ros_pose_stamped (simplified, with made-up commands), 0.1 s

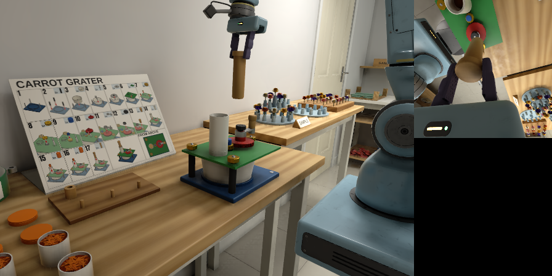R 460 62 336, 3 17 -98, 99 -17 0, 38. Camera -3 691 328, 64 -72 -28, -75 -67 2
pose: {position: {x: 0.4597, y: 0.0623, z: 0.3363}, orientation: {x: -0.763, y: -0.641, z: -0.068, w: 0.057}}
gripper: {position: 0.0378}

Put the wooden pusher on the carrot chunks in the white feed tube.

pose: {position: {x: 0.4493, y: 0.1211, z: 0.3300}, orientation: {x: -0.762, y: -0.641, z: -0.069, w: 0.058}}
gripper: {position: 0.0283}
